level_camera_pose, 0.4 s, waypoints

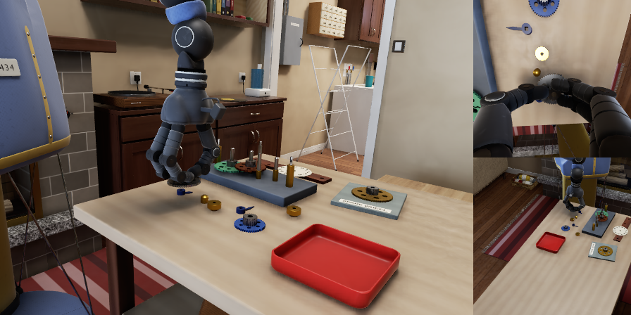R -90 225 670, -4 100 -5, -69 -6 -72, 7, tips 0 -17 159, 15 7 160, -15 19 161. Camera 278, 1 26 97, 100 -4 0
R477556417496600495431494428007t500500500i500500500m500500500

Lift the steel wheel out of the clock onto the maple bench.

R467566410496600495431493428000t500509496i500497499m500490496
